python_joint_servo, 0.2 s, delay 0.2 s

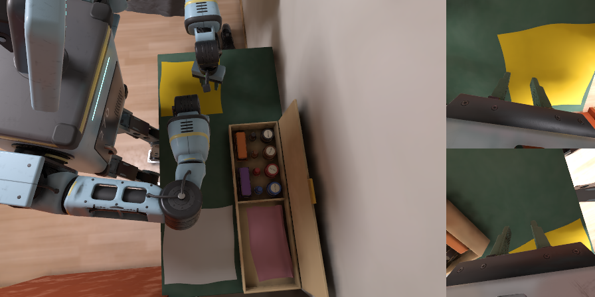R joints 99 4 -109 106 -100 73 22, 316 40 74, 0 0 -100, -99 14 0, 42. L joints 99 54 -110 126 73 -72 -23, 346 230 75, 0 0 -100, -99 15 0, 42. Torso joints 491. Base. Camera 462 -282 1039, -3 27 -96, 99 13 0
right.servo_j([1.735, 0.079, -1.898, 1.858, -1.750, 1.280, 0.392])
right.gripper.move(0.042)
left.servo_j([1.734, 0.937, -1.925, 2.195, 1.279, -1.263, -0.407])
left.gripper.move(0.042)
torso.move(0.491)
base.move(0.000, 0.000, 0.000)

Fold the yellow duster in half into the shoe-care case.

base.move(0.000, 0.000, 0.051)
